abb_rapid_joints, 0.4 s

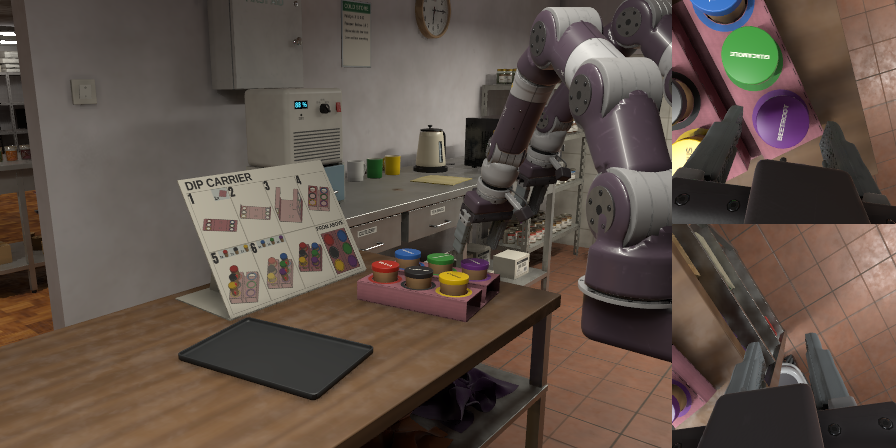R joints 18 18 18 104 0 23 0, 478 -325 155, 29 -9 -95, -31 -95 0, 40. L joints -37 29 18 94 -19 17 30, 469 -97 116, 35 -15 -92, -40 -92 0, 74. Torso joints 729. Base. Camera -185 973 447, 69 -69 -23, -71 -71 -1
T_ROB_R: MoveAbsJ [18.1,17.5,18.0,104.1,0.4,22.8,-0.5], vmax, fine, tool0;
T_ROB_R: g_MoveTo 39.6;
T_ROB_L: MoveAbsJ [-37.5,29.0,18.4,94.0,-18.6,17.3,30.4], vmax, fine, tool0;
T_ROB_L: g_MoveTo 73.8;
Set_torso [729.4];
Set_base [0.0,0.0,0.0];

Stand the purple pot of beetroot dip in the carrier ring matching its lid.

T_ROB_L: MoveAbsJ [-38.8,12.3,19.3,107.0,-20.4,22.6,38.6], vmax, fine, tool0;
T_ROB_L: g_MoveTo 74.3;
Set_base [0.0,0.1,0.0];
